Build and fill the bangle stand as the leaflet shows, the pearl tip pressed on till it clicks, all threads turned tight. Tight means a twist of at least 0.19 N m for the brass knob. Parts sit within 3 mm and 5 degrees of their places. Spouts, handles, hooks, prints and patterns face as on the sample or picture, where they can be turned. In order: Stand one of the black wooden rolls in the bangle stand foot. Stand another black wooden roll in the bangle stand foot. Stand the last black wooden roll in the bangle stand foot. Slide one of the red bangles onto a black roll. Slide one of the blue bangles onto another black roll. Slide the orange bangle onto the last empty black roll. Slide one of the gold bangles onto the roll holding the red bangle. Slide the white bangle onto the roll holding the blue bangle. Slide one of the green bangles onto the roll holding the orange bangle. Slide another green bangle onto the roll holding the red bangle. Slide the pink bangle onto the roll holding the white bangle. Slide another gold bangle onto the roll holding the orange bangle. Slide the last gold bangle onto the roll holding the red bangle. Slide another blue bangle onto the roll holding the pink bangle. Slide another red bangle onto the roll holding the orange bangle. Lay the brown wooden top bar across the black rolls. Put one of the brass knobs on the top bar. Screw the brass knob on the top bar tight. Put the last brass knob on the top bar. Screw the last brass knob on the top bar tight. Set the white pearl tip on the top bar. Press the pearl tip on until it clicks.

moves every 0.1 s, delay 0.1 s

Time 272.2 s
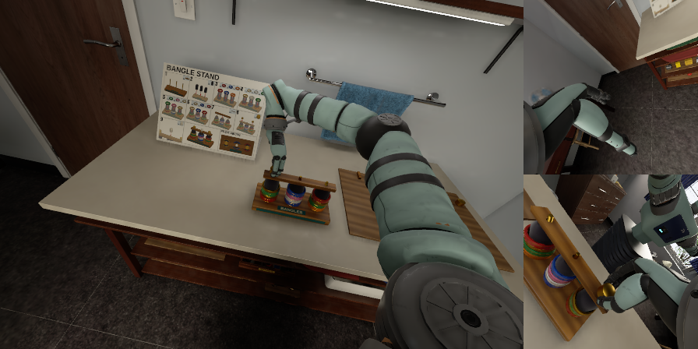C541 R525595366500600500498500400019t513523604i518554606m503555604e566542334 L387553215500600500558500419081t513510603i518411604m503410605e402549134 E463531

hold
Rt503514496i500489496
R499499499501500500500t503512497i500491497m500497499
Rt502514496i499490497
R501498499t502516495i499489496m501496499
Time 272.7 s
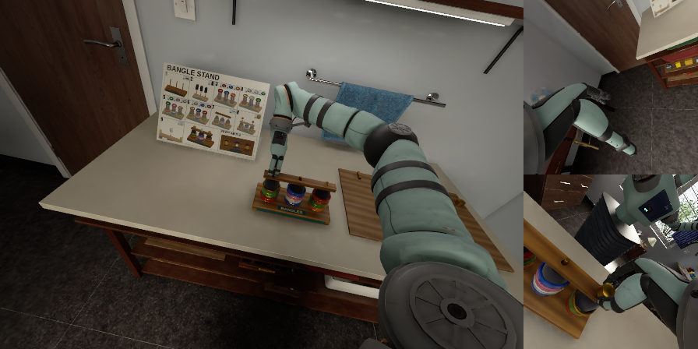C541 R525595366500600500479500402019t513523604i519554605m503555604e572546333 L387553216500600500558500419081t513510603i518411604m503410605e402549134 E463531

Rt501513496i499491497m501497499
Rt501504499i500497499m500499499
Rt500499500i500501500m499500500
Rt500498500i500501500m499501500
R500499499500496500500t500498500i500502500m500502500
R500499499500476500500t501498500i500502500m500503500
R500499499500456500500t501497500i500503500m500504500
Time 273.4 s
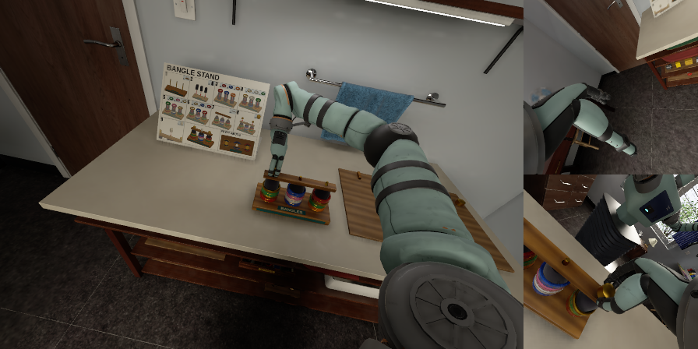C541 R525595366500600500482500402024t513520604i518557606m503557605e571546333 L387553216500600500558500419081t513510603i518411604m503410605e402549134 E463531

R500498500500447500500m500502500
R500498499500444500500t500498500i500503500
R501498499500444500500t499500500
R502498499500445500500t499500500m501501501
R501498499500445500500i499500500
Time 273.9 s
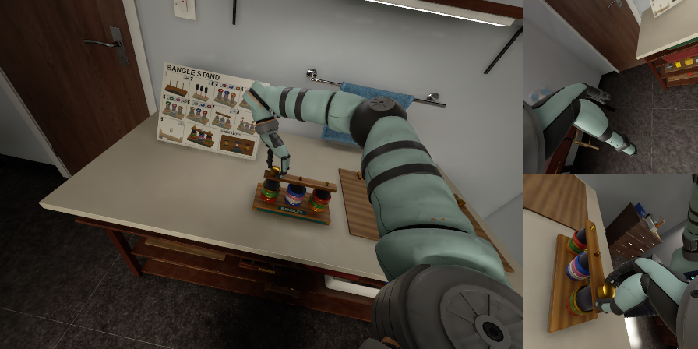C541 R526595366499600500570500429030t514518604i518560606m503560605e560534334 L388553215500600500558500419081t513510603i518411604m503410605e403549134 E463531

R501498500501445500500
R500498500501445500500e516490495
R500499500500446500500
R501499500500446500500
R501499499500446500500
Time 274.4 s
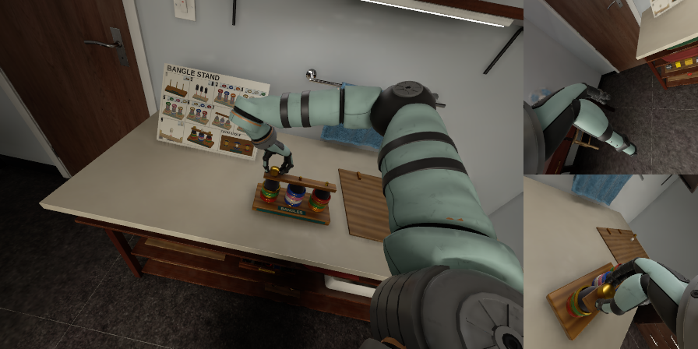C541 R525595366500600500596500527030t513518604i518560606m504561606e567527331 L387553216500600500558500419081t513510603i518411604m503410605e403549134 E463531

R500498499500445500500
R501498499500446500500
R501499499500446501500
R501499499499446501500
R502499499499446501500
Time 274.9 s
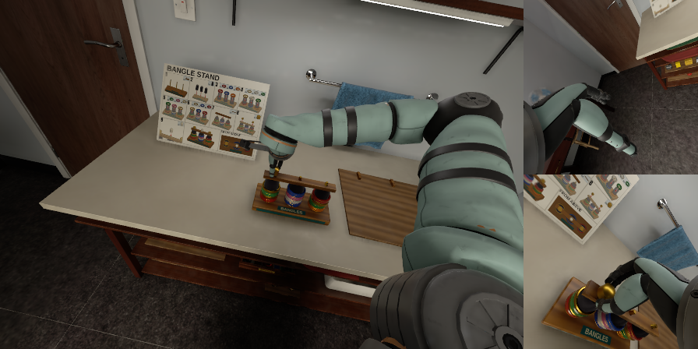C541 R525595366501600500524500597030t513518604i518560606m504561606e587527323 L387553216500600500558500419081t513510603i518411604m503410605e403549134 E463531

R501499500500449501500
R501498501500469502500
hold
hold
R501499500500501500500
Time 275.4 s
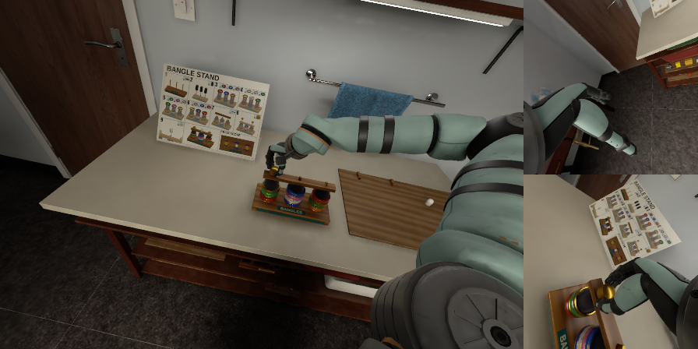C541 R525595366500600500455500590030t513518604i518560606m504561606e599528314 L387553216500600500558500419081t513510603i518411604m503410605e402549135 E463531

hold
R501498499
Rt500503500i500496500m500497500
Rt500505500i500494500m500494500
Ri500494500
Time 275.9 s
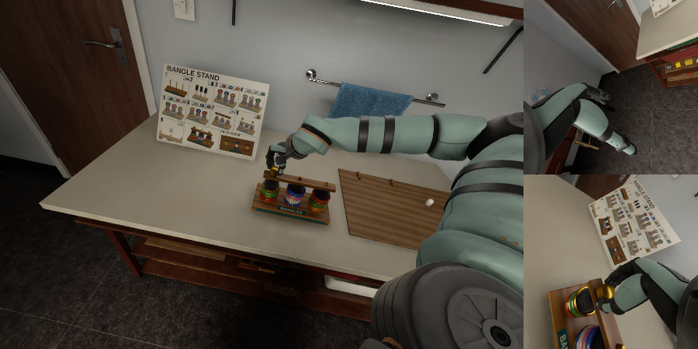C541 R525595366500600500456500590027t513519604i517559606m504559606e599528314 L387553216500600500558500419081t513510603i518411604m503410605e402549135 E463531

Rt499500500i500498500m500497500
Rt500504499i500497499m500500499
Rt501510498i500494498m500498499
R501499499500503500500t502516496i500490497m500496498
R501499499500523500500
R501499500500544500500t501516495i499489496m500495498
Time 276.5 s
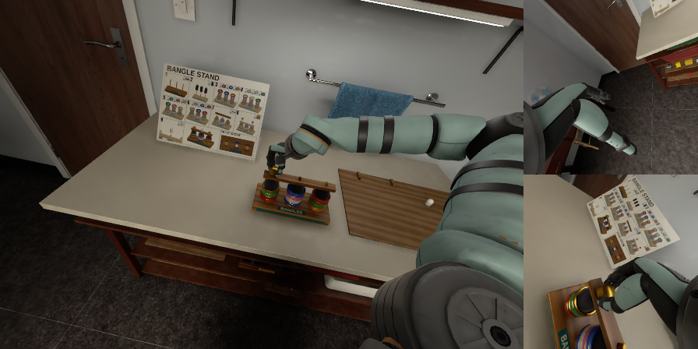C541 R525595366500600500462500593020t513522604i518555605m504555605e599528314 L387553216500600500558500419081t513510603i518411604m503410605e402549135 E463531

R500499500500554500500t501516495i499488496m500494498e464497525
R501499500500556500500t501517495
R501498500501556499500t502517495
R501499500500556499500
R501499500500555500500
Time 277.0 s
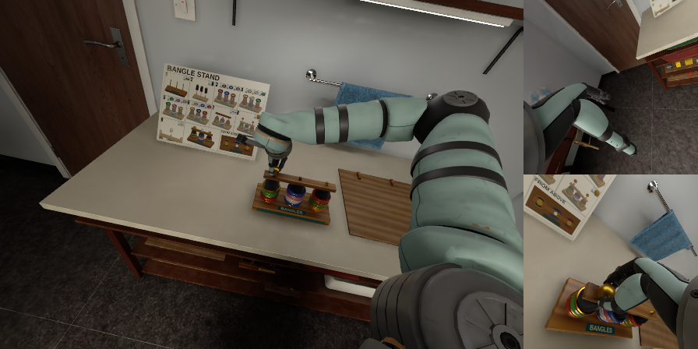C541 R525595366500600500559500581019t512522604i518554605m504555605e582527326 L387553216500600500558500419081t513510603i518411604m503410605e403549134 E463531

R502499499500555499500
R502499499500555499500
R501499499500555500500
R501499499500555500500
R501499499500555500500
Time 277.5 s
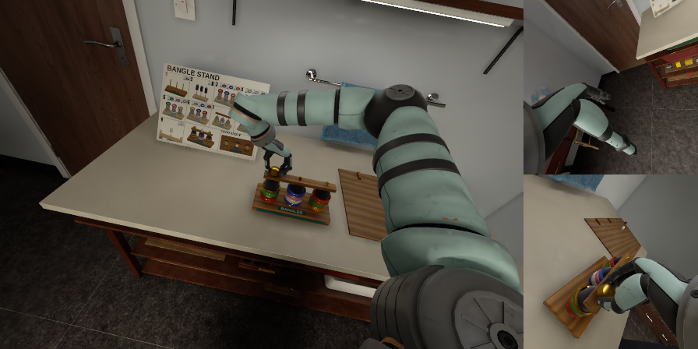C541 R526595366500600500599500487019t512522604i518554605m504555605e564529332 L387553216500600500558500419081t513510603i518411604m503410605e403549134 E463531

R501499499500554500500t504517495
R501499499500554500500
R501499499500554500500
R500499499500554500500
R500499499500554500500t503514496i499490497m500495498
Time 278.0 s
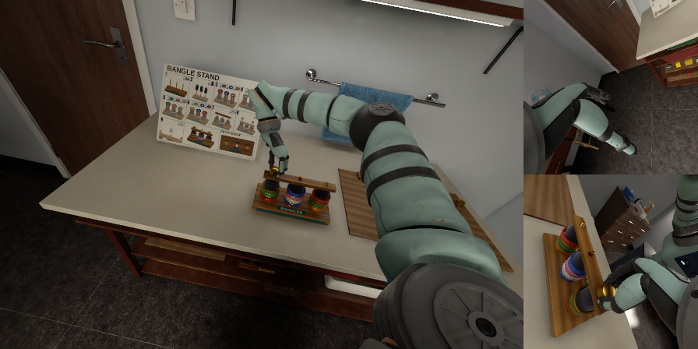C541 R525595366500600500538500407019t513523604i518554605m504555605e561538335 L387553216500600500558500419081t513510603i518411604m503410605e403549134 E463531

R501499499500551500500t503512497i499491498m500496499
R501499499500532500500
Rt502514496i499489497m500495498
R500499499501501500500t502516495i499488496
Rt502513496i499490496
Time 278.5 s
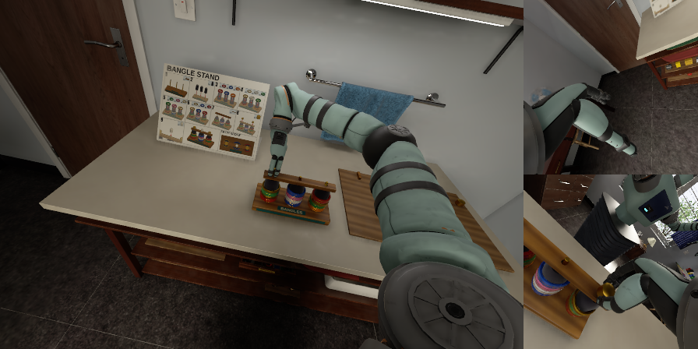C541 R525595366500600500479500402019t513523604i518555606m503555605e571547333 L387553216500600500558500419081t513510603i518411604m503410605e402549134 E463531

Ri498490497m501496499
Rt501510498i499493498m501497499
Rt500504500i500497500m500499500
Rt500499500i501500500m499500500
Rt500499500i500501500m499501500
R501499499500496500500t500498500i500502500m500502500
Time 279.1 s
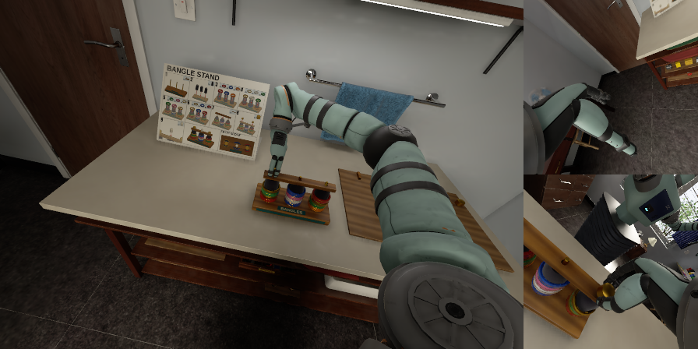C541 R525595366500600500480500402022t513521605i519556606m503555605e572547333 L387553216500600500558500419081t513510603i518411604m503410605e403549134 E463531

R501499499500477500500t500498500i500502500m500503500
R501499500500456500500t500497500i500503500m500504500
R500498500500447500500
R499497499500444500500t500499500i500502500
R500497498500444500500i500502500
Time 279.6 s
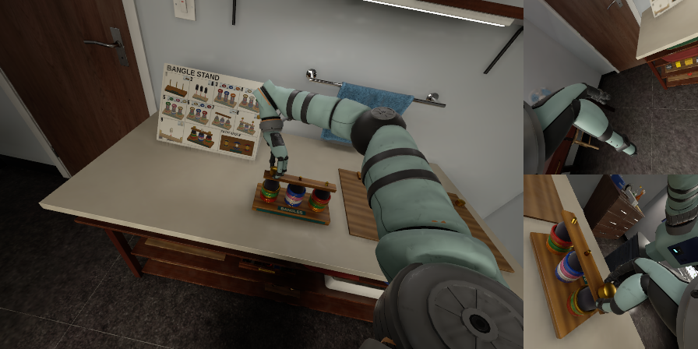C541 R525595366499600500544500410029t513518604i518559606m503560605e563540334 L387553216500600500558500419081t513510603i518411604m503410605e403549134 E463531

R502498499501445500500m501500500
R502499500501445500500i499501500
R501498500500445499500m501501500
R500498500500445499500e514491495
R500499499500445500500
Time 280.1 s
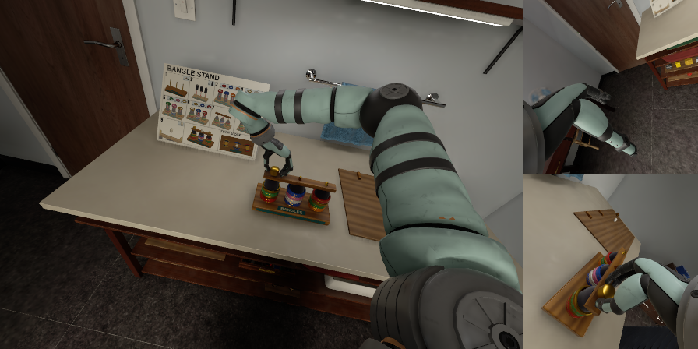C541 R526595366500600500600500495030t513518605i518561606m504560605e562529333 L387553216500600500558500419081t513510603i518411604m503410605e403549134 E463531

R500499499500446501500
R501498499500446501500
R501499499500446500500
R501499499500446500500
R501499499500446500500
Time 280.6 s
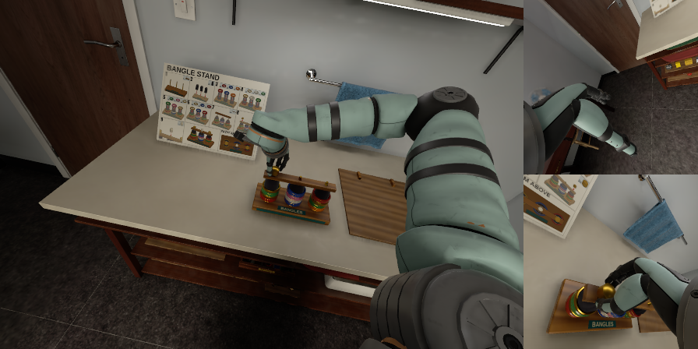C541 R525595366501600500553500585030t513518605i518561606m504561605e578526327 L387553216500600500558500419081t513510603i518411604m503410605e403549134 E463531

R501499499499446501500
R501499500499446501500
R501498500500450501500
R501497500500469502500
R501498501500490502500
